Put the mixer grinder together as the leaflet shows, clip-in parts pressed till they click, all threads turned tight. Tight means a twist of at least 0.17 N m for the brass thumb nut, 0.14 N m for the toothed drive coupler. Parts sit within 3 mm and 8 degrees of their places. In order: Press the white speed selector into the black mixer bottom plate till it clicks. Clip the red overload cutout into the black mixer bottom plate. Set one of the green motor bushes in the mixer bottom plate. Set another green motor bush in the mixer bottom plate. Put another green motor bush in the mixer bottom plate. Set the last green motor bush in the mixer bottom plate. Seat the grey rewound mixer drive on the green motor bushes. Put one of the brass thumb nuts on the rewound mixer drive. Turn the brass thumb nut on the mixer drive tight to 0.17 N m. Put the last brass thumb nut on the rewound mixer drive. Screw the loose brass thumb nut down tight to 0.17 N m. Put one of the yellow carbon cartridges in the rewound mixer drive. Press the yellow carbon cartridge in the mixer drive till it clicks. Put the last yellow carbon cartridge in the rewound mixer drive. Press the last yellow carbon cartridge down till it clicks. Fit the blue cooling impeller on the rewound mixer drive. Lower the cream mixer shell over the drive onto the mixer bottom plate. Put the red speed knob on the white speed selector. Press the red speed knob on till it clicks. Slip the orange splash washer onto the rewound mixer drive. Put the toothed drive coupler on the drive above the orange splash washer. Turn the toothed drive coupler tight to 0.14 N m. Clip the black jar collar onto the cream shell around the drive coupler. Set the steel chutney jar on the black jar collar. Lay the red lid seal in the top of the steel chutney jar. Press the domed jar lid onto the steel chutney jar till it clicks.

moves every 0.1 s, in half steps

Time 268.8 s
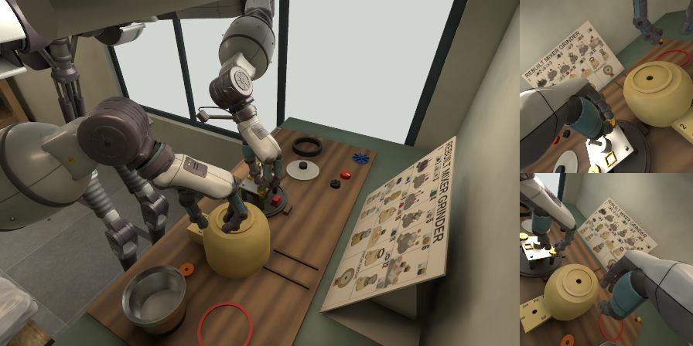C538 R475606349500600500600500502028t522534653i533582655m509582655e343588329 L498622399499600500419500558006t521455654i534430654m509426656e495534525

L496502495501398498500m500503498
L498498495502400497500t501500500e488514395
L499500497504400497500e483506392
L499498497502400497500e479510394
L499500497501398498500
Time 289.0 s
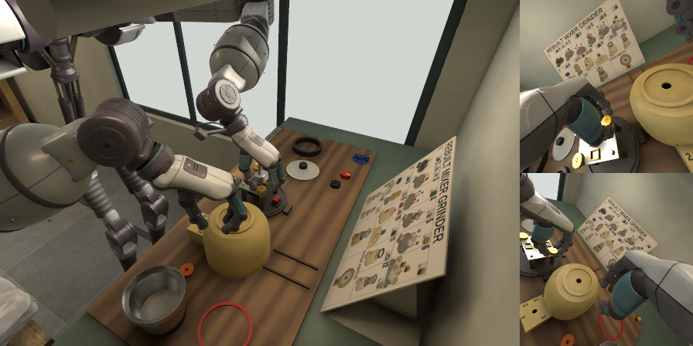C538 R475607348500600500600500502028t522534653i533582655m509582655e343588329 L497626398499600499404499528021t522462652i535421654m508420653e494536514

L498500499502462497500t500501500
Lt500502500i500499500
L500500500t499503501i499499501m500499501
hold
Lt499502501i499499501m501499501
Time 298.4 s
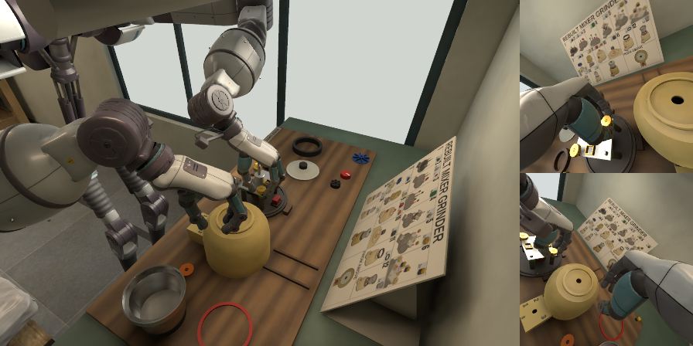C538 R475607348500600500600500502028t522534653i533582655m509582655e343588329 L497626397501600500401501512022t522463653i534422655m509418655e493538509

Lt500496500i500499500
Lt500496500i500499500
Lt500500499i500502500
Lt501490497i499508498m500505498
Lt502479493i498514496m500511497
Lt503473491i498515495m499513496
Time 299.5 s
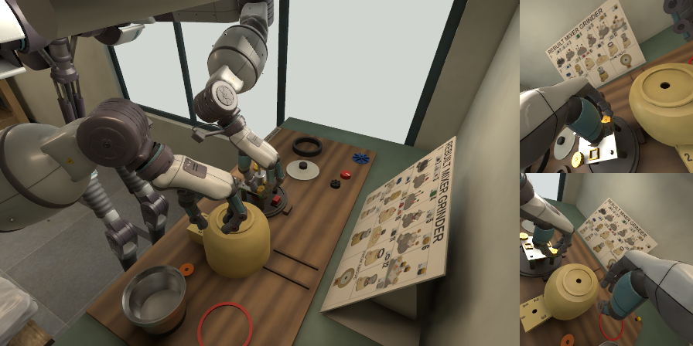C538 R475607348500600500600500502028t522534653i533582655m509582655e343588329 L497626398501600500406501534012t524456652i535425654m508423653e494536516

L502500501501558503500t499474489
L502500501501560503500
L502500501499560502500e501486544
L502500501497550501500
L501500498497528501500t495475490m501508497
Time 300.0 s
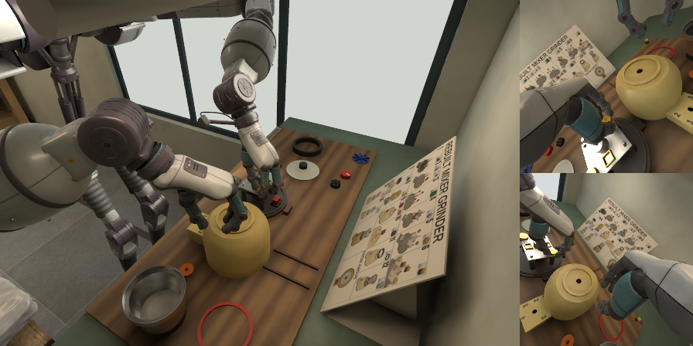C538 R475607349500600500600500502028t522534653i533582655m509582655e343588329 L497626398501600500436500576011t527456652i535424655m508424652e495532527

L501500498
hold
hold
L499500497502504501500t493474490
L498500499502506501500t495464483i495523491m500513494
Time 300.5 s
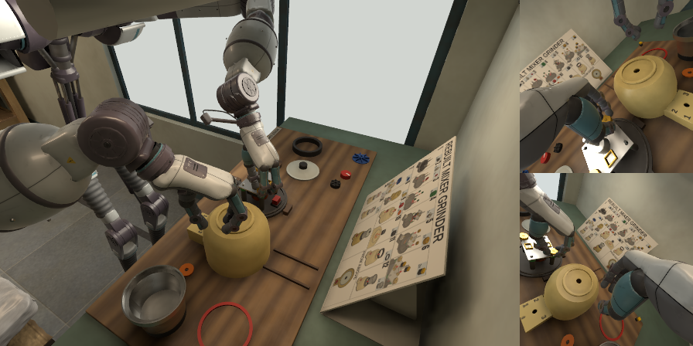C538 R475607349500600500600500502028t522534653i533582655m509582655e343588329 L497626398500600500439500579012t527456652i535424655m508424652e495532528

L498500499500510500500t496461481i495524490m500515493
L500500500500512500500t496461480
L500500500500514500500i496525490
L501500498500514500500
L501500498500514500500
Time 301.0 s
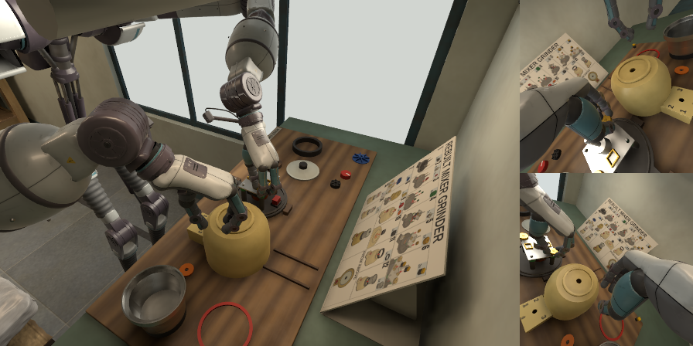C538 R475607349500600500600500502028t522534653i533582655m509582655e343588329 L497626398500600500446500584011t526456652i534424655m508424652e495532529

L501500498500512500500t495461481
L500500500500508500500
hold
hold
Lt494461480
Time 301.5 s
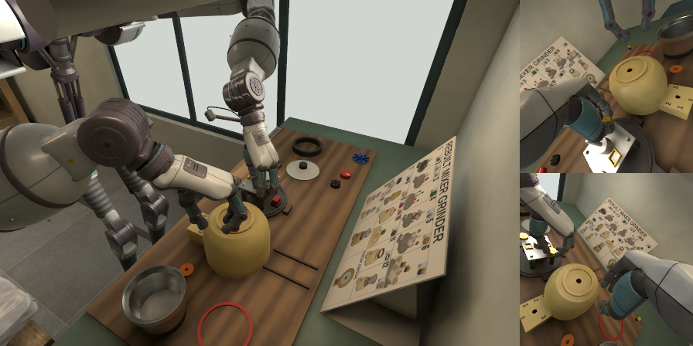C538 R475607348500600500600500502028t522534653i533582655m509582655e343588329 L497626398500600500450500587011t526456652i534424655m508424652e495531529

Rt500495502i500507502m500496497
Rt499481503i496523503m498481483
Rt499465502i492537501m499472460 L501500498
Rt500461498i493537497m500479448
Rt501471496i493524495m501492463
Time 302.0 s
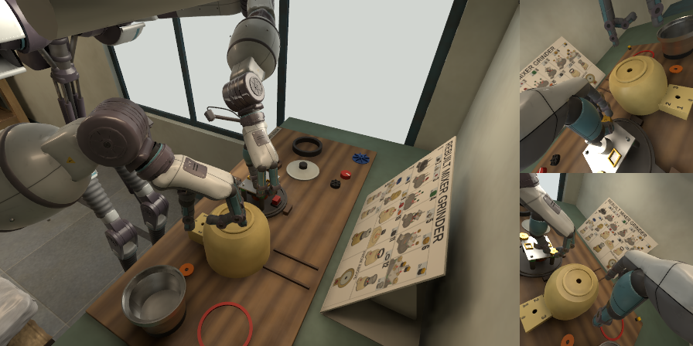C538 R475607349500600500600500502065t521501655i527619657m508554614e343588329 L497626398500600500450500586011t524456652i534424655m508423652e495532529

Ri495511496m501499483 Lt495462480
Rm501500494
Rm500501495
hold
Rt499505501i499492502 Lt498469486i497519492m500513494
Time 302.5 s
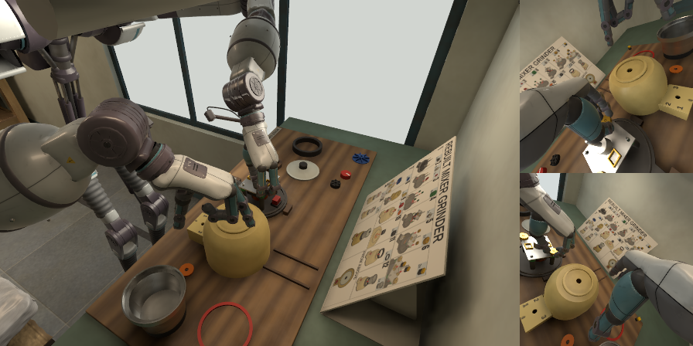C538 R475607349500600500600500502085t522487652i522629653m508554594e343588329 L497626398500600500450500586012t524456652i534425654m508423652e495532529

Rt499509501i499488502 Lt497487496i499507498m500505498
Rt500512501i500486501 Lt500501500i499500500m500500501
Rt500511500i500488500 Li499499500m500499500
Rt500511500i500490500 Li499499500
Rt500511500i500490500 Lt499500499m500499499
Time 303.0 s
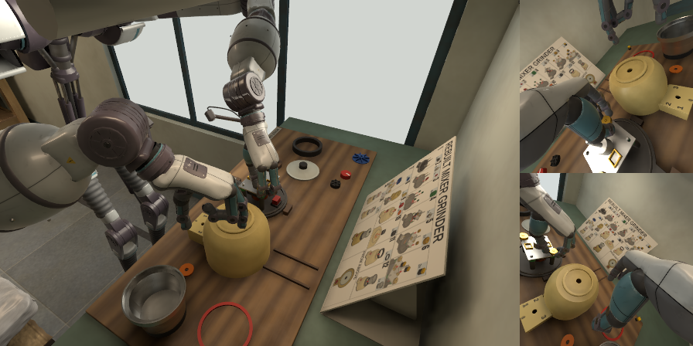C538 R475607348500600500600500502060t521502653i521610654m508554593e343588329 L497626398500600500450500587016t525459652i534423655m508422653e495531529

Rt500511500i500490500 Lt499501500i500498500m500497500
Rt500511500i500489500 Lt499503500i500496500m500495500
Rt500511500i500489500 Lt499503500i500496499
Rt500511500i500489500 Li500498500m500499500
Rt500510500i501489500 Lt499502499m500502500
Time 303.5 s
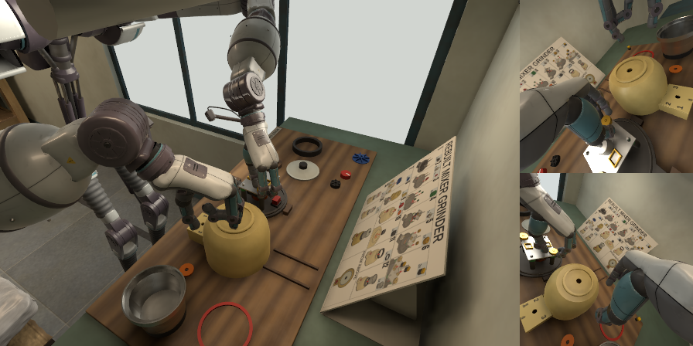C538 R475607349500600500600500502034t521519653i522594654m508554593e343588329 L497626398500600500450500587024t524462652i534419654m508417653e495531529

Rt500509500i501490500 Lm500503500
Rt500509500i500496500 Lt499501500
Rt500504500i500499500 Lt499502501m501501501
Rt501508498i501490498m500500498 Lm501499501
Rt500499500i500499500m501500500 Lt499502501m501499501
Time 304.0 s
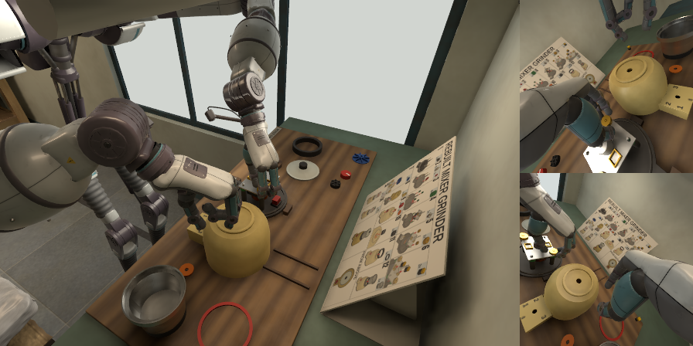C538 R475607349500600500600500502018t521531653i523584654m508554593e343588329 L497626398500600500450500587025t523464652i534419655m508420654e495531529

Rt500501501i500499501 Lt499502501
Rt501508499i501493499m500500499
Rt502527492i504474491m500500496 Lt499501501
Rt499500500i500502500m499500501
R501500498t499491502m500500502 L500500500t499501501
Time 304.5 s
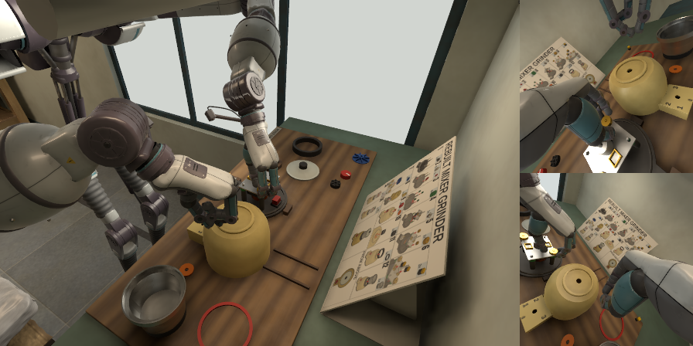C538 R475607349500600500600500502000t522547649i525567650m509554590e343588329 L497626398500600500450500587026t522465653i534419655m509419654e495531529

R507500483497504501500 L500482500e500482500
R512500466496508500500 L500456500t498502500
R518500444495516502500 L500424500t499500499
R521500429493520501500 L503408504500502500500t500500499e494444515
R525500418488526500500 L520404518502504501500e491438532
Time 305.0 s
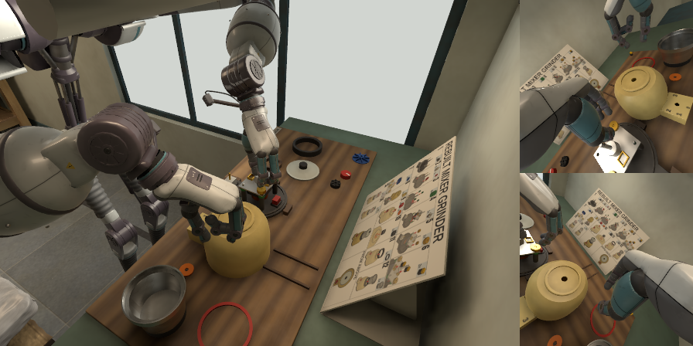C538 R478607338499600497600501493016t521533653i523583655m509554593e345587329 L497614398500600500451500587027t521466653i534419655m509419654e494523531

R530502409486532501500 L540410539502506501500m500499500e490446551
R533504404482540504500 L564438561500506500500e490470572
R537510406481544505500 L579472576500508500500e490490579
R537516406480546507500 L589494586501510503500e490506579
R537524406482546508500 L589500586501512503500e488512578
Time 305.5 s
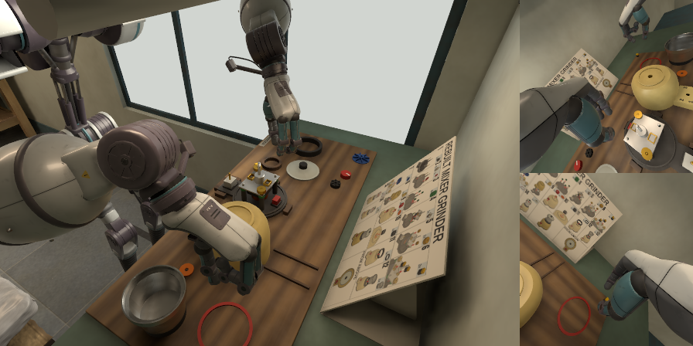C538 R486609315492599486592501461016t521532653i523583655m509554593e356584331 L512600413500600500457500590027t521466653i534419655m509418654e492516548

R535532405482544508500 L588498584500512500500e488516571
R534540407482542508500 L587500583500512500500e487518564
R529554415483538509500 L586500585500512500500e487522559
R526560425486534508500 L587500586500510500500e488528555
R520564444489526508500 L586500585500510500500e489526544
